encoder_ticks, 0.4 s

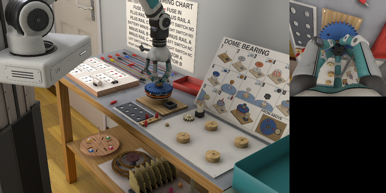R joints -56 45 100 0 35 44, 365 447 108, 0 0 -100, 98 19 0, 34, tips 0 -23 147, 23 -12 147, 20 20 147, -13 19 147, -20 -3 146. Torso joints 815. Base. Camera 686 -938 682, -24 87 -42, 96 27 0
1415,2563,3189,2049,2442,2554,34,0,-23,147,23,-12,147,20,20,147,-13,19,147,-20,-3,146,815,0,0,2048

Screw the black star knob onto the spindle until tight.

1422,2528,3195,2049,2470,2526,33,0,-26,147,27,-9,147,15,20,147,-12,16,146,-19,-6,147,815,0,0,2048
